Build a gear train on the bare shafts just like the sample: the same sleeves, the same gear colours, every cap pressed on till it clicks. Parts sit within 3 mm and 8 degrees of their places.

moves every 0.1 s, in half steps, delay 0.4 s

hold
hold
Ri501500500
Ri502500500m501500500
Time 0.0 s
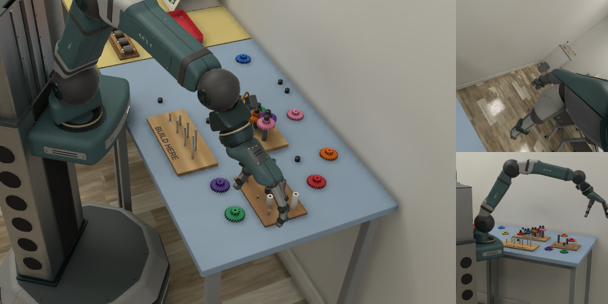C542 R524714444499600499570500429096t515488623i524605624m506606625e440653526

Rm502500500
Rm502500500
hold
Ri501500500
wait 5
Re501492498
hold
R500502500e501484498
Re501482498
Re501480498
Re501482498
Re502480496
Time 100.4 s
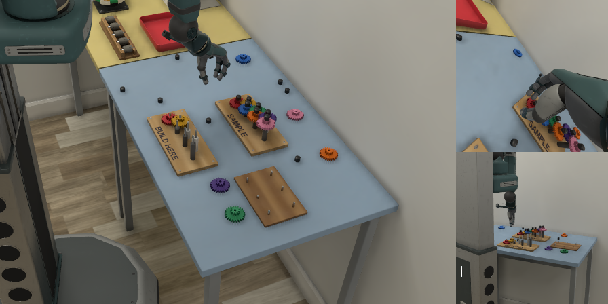C542 R501753604501600498575501567030t515525624i523569625m507569625e474613576

R544486608502494501500
R541488609503494499500
R539488610503492499500
R535490608503492499500
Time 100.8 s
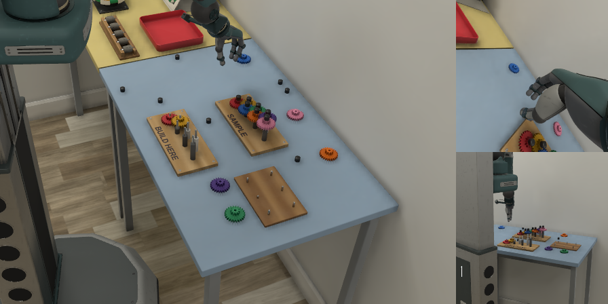C542 R512751626501600499571500570030t515525624i523569625m507569625e471615580

R529492602503494499500
R522500582502496501500
R514506558501496498500
R510508533
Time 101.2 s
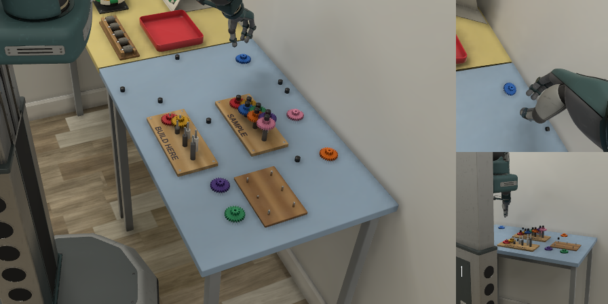C542 R521748648500600499568501574030t515525624i523569625m507569625e468624585

R504508514
R500506504
R499504502500500500500
hold
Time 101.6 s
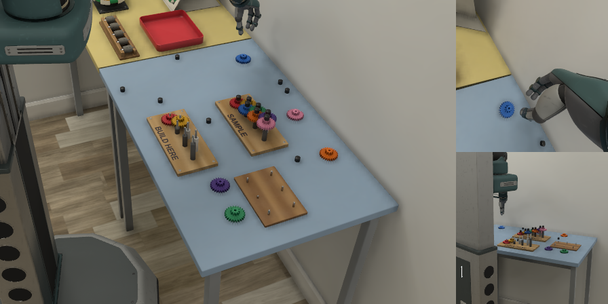C542 R525748664500600499565501576030t515525624i523569625m507569625e465639588

hold
R499500497
hold
hold
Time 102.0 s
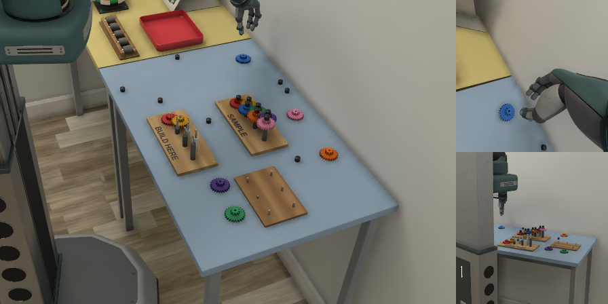C542 R525749665500600500565500576030t515525624i523569625m507569625e464642588

R500500500
R500510500e500510500
R500526500e500526500
R500542500e500542500
R500550500e500550500
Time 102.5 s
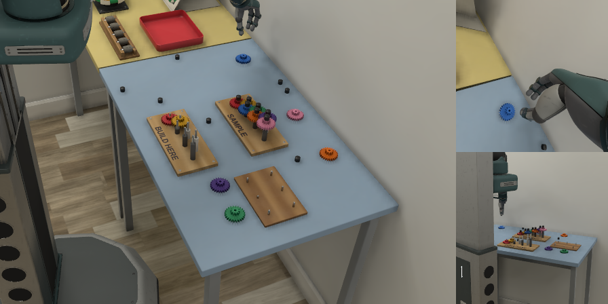C542 R525750665500600500565500576030t515525624i523569625m507569625e464642588

R500556500e498556499
R500552500e500552500
R500542500e500540500
R500524500
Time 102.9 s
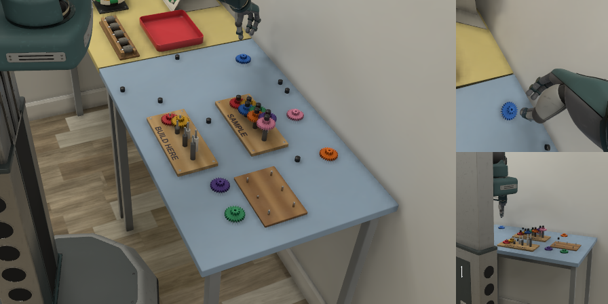C542 R525755665500600500565500576030t515525624i523569625m507569625e464647588

hold
hold
hold
hold
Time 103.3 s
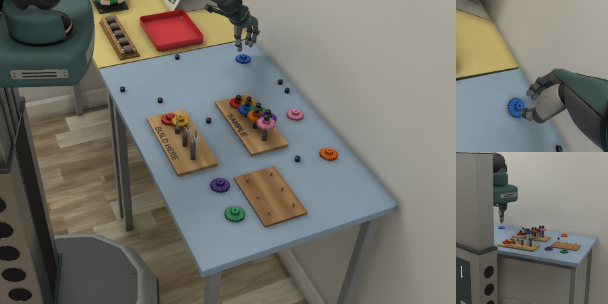C542 R525765665500600500565500576030t515525624i523569625m507569625e464658588

hold
R500510500
R500522500
R500530500
R501532498
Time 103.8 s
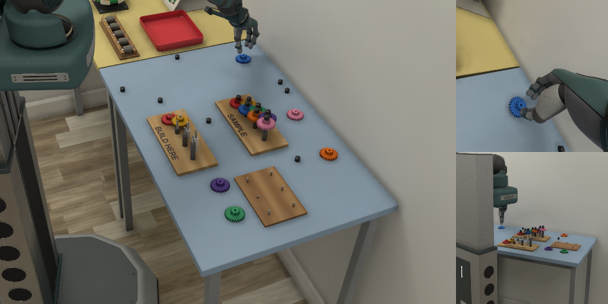C542 R525766665500600500565500576030t515525624i523569625m507569625e464659588

R501524498
R500516500
R500508500
hold
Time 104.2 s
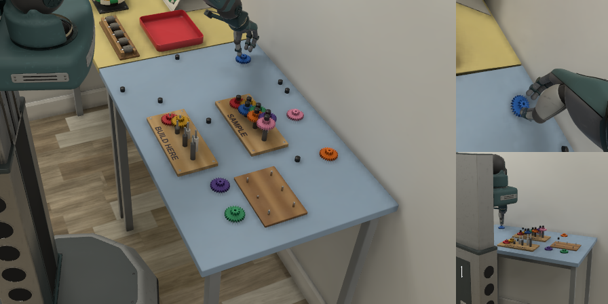C542 R525770665500600500565500576030t515525624i523569625m507569625e464664587

hold
Rt500504500i500496500m500496500
hold
Rm500496500
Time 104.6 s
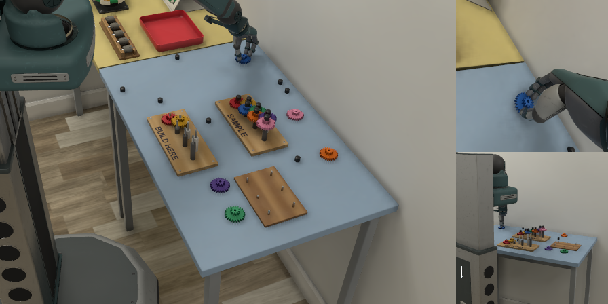C542 R525774665500600500565500576029t515525624i523569625m507569625e463669586

Rt500503500i500496500m500496500
Ri500496500m500496500
Rt500503500i500496500m500496500
Rt500498500i500501500m500495500
Rm500495500
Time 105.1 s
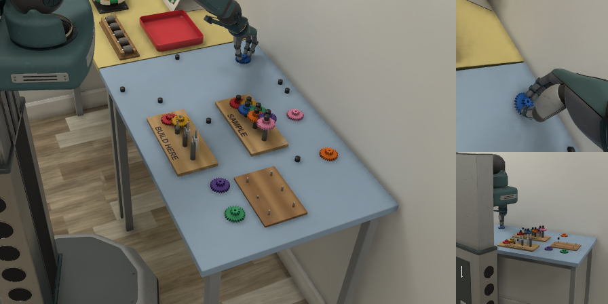C542 R525774665500600500565500576023t515528624i523566625m507566625e463669586

Rt500501500i500499500m499500500
Rt500508499i500495499m499499499
Rt501515496i499492498m499496497
Rt501518495i499491498m500493497
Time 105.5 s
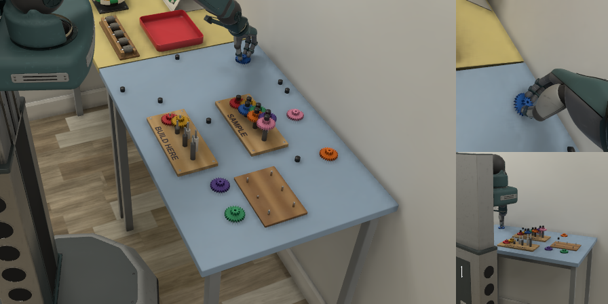C542 R525774665500600500565500576019t515529624i524563626m507561625e463669586

Ri499491497m500493497
Rm500493497
Rt502516495i498491497
hold
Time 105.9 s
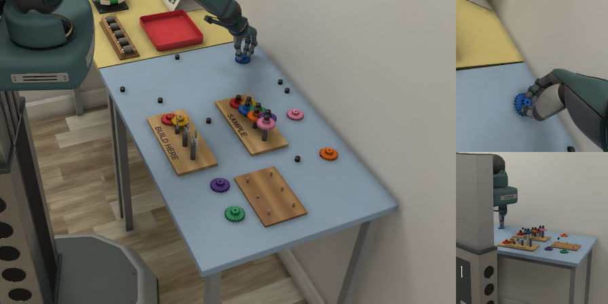C542 R525774665500600500565500576016t515530624i524562625m506560625e463669586

hold
Rt503516495
Ri499493498
hold
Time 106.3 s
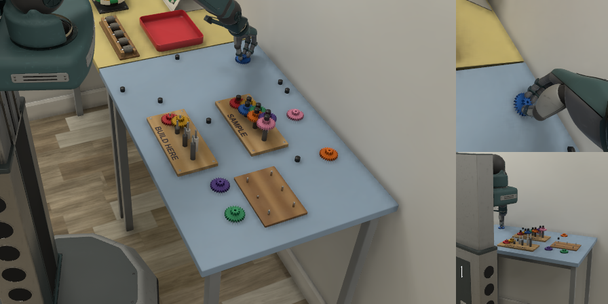C542 R525774665500600500565500576015t515531624i524561625m506559624e463669586

hold
hold
Rt501516495
hold
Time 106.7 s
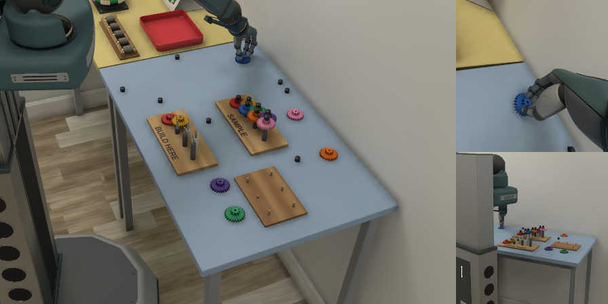C542 R525774665500600500565500576015t516531624i524562625m506559624e463669586

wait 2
R500496500
R500484500e502482501
R500468500e500468500
R502462501e500464500
R500474500e500476500
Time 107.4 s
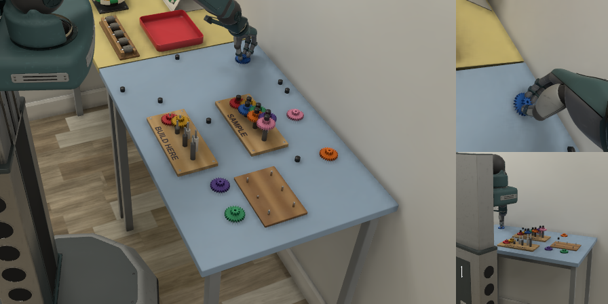C542 R525774665500600500565500576015t516531624i524562625m506559624e463669586

R500490500e498490499
hold
hold
hold
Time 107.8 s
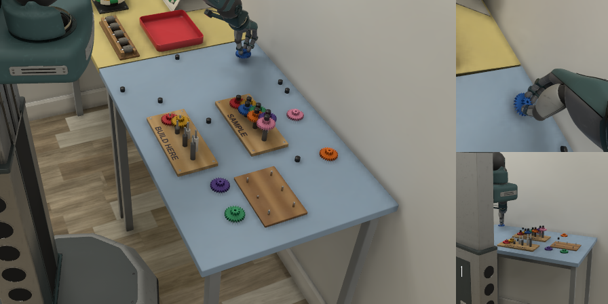C542 R525768665500600500565500576015t516531624i524562625m506559624e463664586

R500494496
R499488486500502500500
R496482466
R489480444500504500500
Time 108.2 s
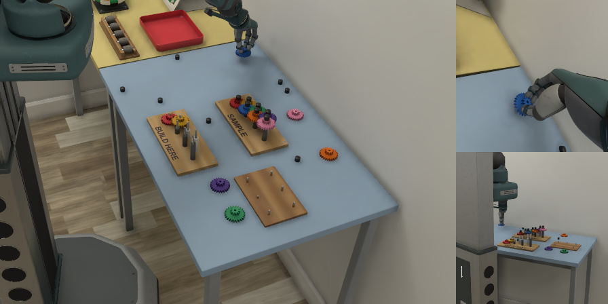C542 R525767665500600500565500576015t516531624i524562625m506559624e463663586

R483480418500508500500
R478484402500510500500
R473486394499510502500
R472488392499510502500
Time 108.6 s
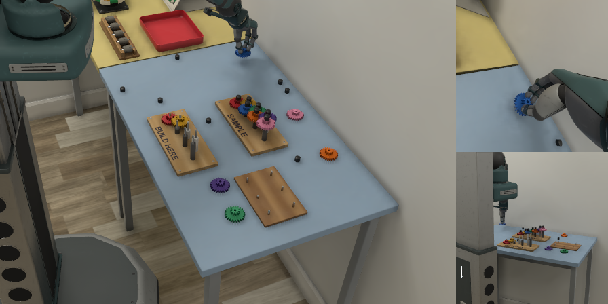C542 R525765660500600500566500575015t516531624i524562625m506559624e465655587

R468488392497508501500
R465488392497508501500
R461488395499510502500
R460490397499510502500
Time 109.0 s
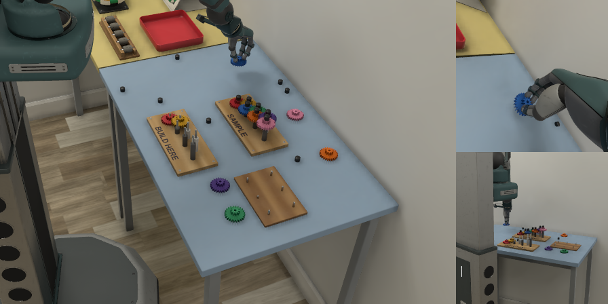C542 R520761640500600501571499571015t516531624i524562625m506559624e469636584

R456490397499510502500
R453488397499510502500
R450488400500510500500
R448490403500510500500
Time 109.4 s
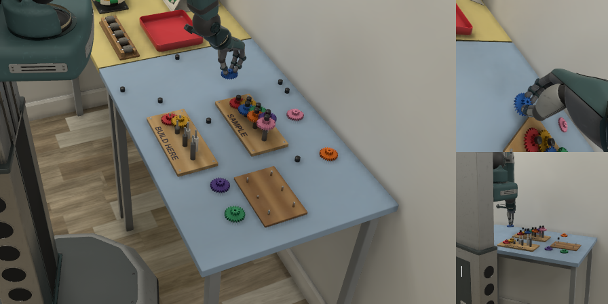C542 R512759618500600501575499566015t516531624i524562625m506559624e471624579

R445490404499510502500
R439490406499510502500
R437488407499510502500
R435490410499510502500
